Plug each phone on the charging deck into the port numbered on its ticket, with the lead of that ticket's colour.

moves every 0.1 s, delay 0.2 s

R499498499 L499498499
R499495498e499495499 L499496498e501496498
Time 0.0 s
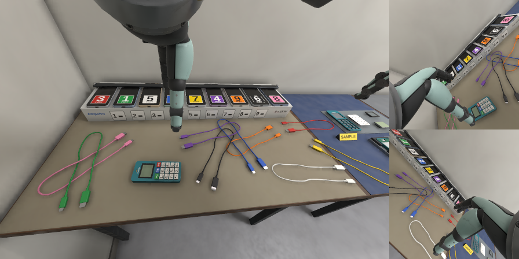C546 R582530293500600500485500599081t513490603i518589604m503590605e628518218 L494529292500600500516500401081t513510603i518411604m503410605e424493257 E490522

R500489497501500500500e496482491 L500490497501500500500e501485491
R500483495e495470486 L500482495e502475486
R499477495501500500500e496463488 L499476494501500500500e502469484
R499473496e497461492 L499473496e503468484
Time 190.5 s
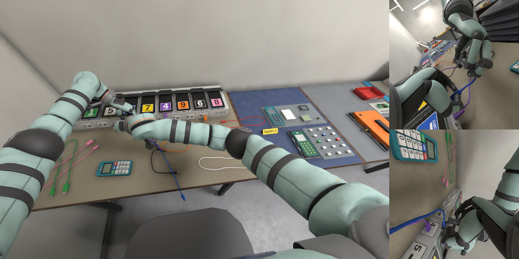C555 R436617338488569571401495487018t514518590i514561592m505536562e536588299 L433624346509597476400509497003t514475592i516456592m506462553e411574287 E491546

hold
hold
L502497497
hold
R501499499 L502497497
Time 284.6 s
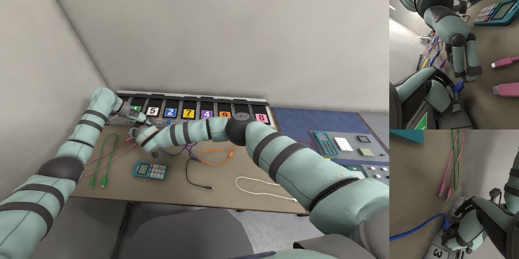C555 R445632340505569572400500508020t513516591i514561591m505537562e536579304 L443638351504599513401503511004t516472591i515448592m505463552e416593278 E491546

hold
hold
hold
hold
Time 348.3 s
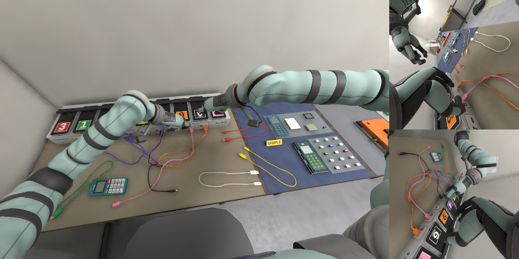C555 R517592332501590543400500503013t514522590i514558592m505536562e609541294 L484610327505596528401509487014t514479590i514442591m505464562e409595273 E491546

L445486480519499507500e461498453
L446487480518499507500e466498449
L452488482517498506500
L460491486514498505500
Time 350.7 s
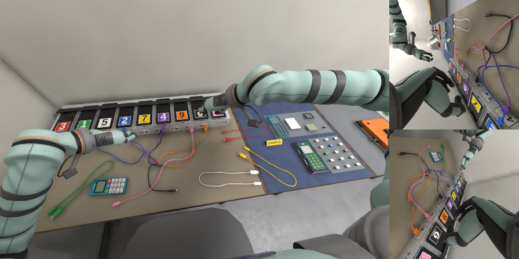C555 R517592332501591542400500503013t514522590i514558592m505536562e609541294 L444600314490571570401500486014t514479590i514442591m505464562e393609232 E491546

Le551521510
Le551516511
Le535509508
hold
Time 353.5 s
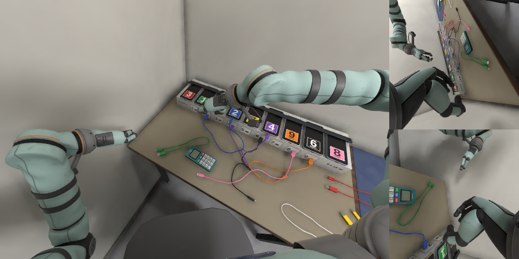C555 R517592332501591542400500503013t514522590i514558592m505536562e609541294 L444600314490571570401500486014t514479590i514442591m505464562e423622237 E491546

hold
hold
hold
hold
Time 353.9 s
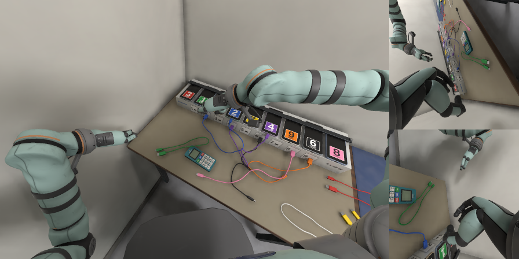C555 R517592332501591542400500503013t514522590i514558592m505536562e609541294 L444600314490571570401500486014t514479590i514442591m505464562e423622237 E491546

R496500498499496500500
R492502496499492500500
R486506495498486500500
R480510493496479499500
R475512492495473499500
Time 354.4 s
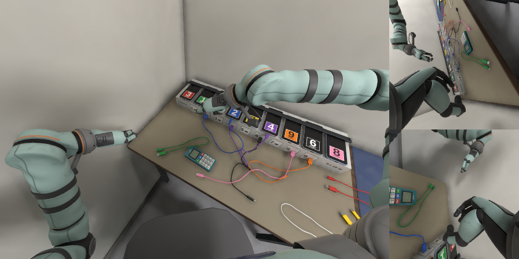C555 R515593332499591541400500498013t514522590i514558592m505536562e608541295 L444600314490571570401500486014t514479590i514442591m505464562e423622237 E491546

R471513491495470498500
R469513490495468498500
R469514490495468497500
R469514490496468497500
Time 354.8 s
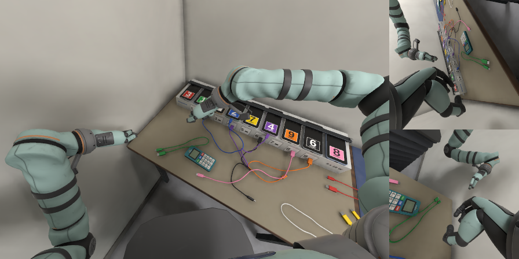C555 R504599329487594532408500461013t514522590i514558592m505536562e598547303 L444600314490571570401500486014t514479590i514442591m505464562e423622237 E491546

R468514489496468496500
R468513489497468496500
R469514490498468495500
R469514490499469494500
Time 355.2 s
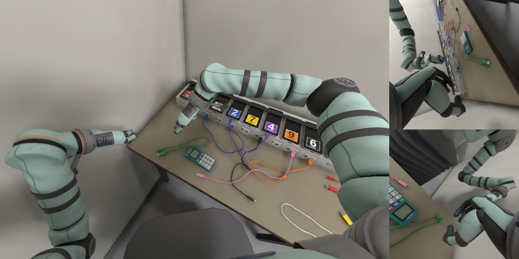C555 R490606324479597516438500422013t514522590i514558592m505536562e578556311 L444600314490571570401500486014t514479590i514442591m505464562e423622237 E491546

R469514490499469494500
R470514490500470495500e431511491
R472515491501472495500e433516482
R477517492501477495500e440513478
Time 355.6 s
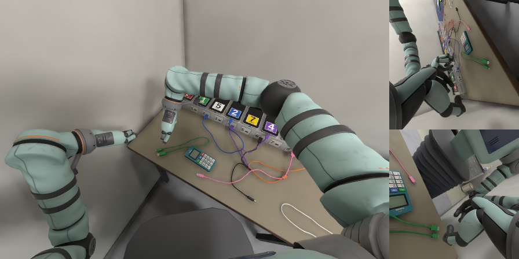C555 R476612320482598502482499402013t514522590i514558592m505536562e551560313 L444600314490571570401500486014t514479590i514442591m505464562e423622237 E491546

R484519494501483497500e453508479
R492521496502490498500e469506483
R498522498502496499500e480508487
R501521499e487509490
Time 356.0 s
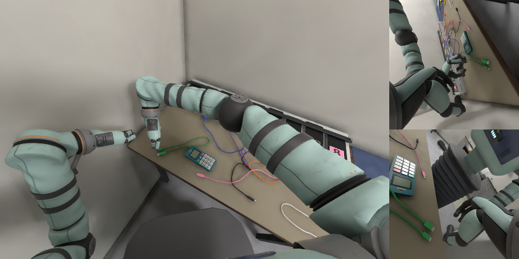C555 R466620317488599497518499402013t514522590i514558592m505536562e526565305 L444600314490571570401500486014t514479590i514442591m505464562e424622237 E491546

R501518499e490509491
R501512500e492507493
R501507499
hold
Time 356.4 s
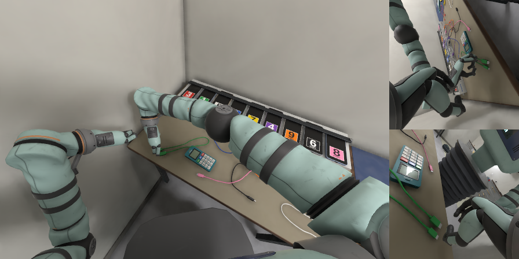C555 R465630317490599497522500402013t514522590i514558592m505536562e519569301 L444600314490571570401500486014t514479590i514442591m505464562e424622237 E491546

hold
hold
hold
hold
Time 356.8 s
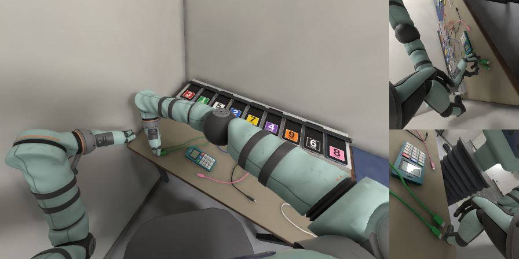C555 R465633317490599498521500402013t514522590i514558592m505536562e518570300 L444600314490571570401500486014t514479590i514442591m505464562e424622237 E491546

R502498499
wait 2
R504501499500499500500
R507506499500498500500
R510511499500497500500
R512513499500496500500
R510513499500497500500
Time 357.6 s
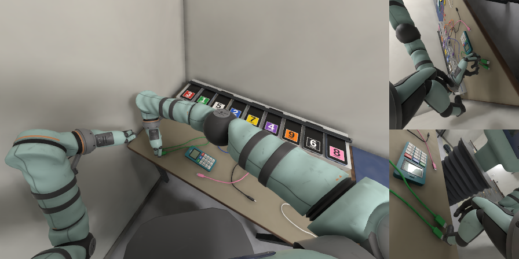C555 R466634317490599497523500403013t514522590i514558592m505536562e519571300 L444600314490571570401500486014t514479590i514442591m505464562e424622237 E491546

R507512499500498500500
R504510499
R502507498
R502505498
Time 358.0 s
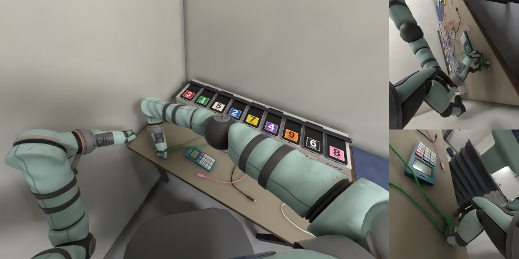C555 R470641317490599497527499404013t514522590i514558592m505536562e519574298 L444600314490571570401500486014t514479590i514442591m505464562e424622237 E491546

R502504498
R502504498t500499502
hold
Rt500498503
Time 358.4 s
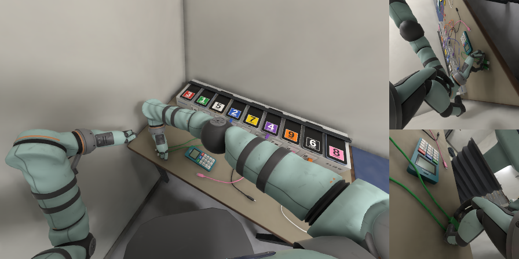C555 R470643318490599497527500404011t514523588i514558592m505536562e517575297 L444600314490571570401500486014t514479590i514442591m505464562e423622238 E491546

Rt501497503
Rt501496504
hold
Rt500495505
hold
Rt500494505
Rt500493505
hold
Rt500492505
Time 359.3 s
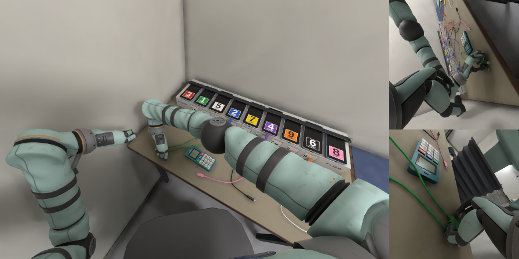C555 R469643318490599498527501404011t514524590i514558592m505536562e517575298 L444600315490571570401500486014t514479590i514442591m505464562e423622238 E491546

R501503499502500500500
R501501498505500501500
R502499498506500502500t500491504
R503497498506501503500
R503497496504501502500t499493502
